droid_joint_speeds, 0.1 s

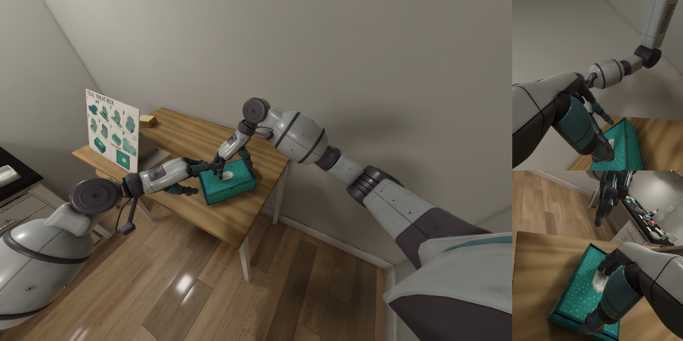R joints 70 39 -38 101 83 -88 -46, 682 -150 86, 0 -4 -100, 2 100 -4, 109, tips 21 -7 153, 30 123 155, 6 123 154. L joints 60 45 -43 119 102 -37 -54, 603 -27 171, 25 -65 -72, 1 74 -67, 69, tips 21 2 153, 21 -119 155, 9 -55 93. Torso joints 447. Base. Head -24 46. Camera 205 -33 584, 64 -28 -72, -40 -91 0

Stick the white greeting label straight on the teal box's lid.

[0.09, 0.04, 0.06, 0.07, 0.10, -0.11, 0.08, 0.08, 0.000, 0.000, 0.000, 0.000, 0.000, 0.000, 0.000, 0.000, 0.000, 0.00, 0.01, 0.00, 0.02, -0.01, 0.01, 0.01, 0.42, 0.000, 0.000, 0.000, 0.000, 0.000, 0.000, 0.000, 0.000, 0.000, 0.001, 0.000, 0.000, 0.00, 0.00, 0.00]
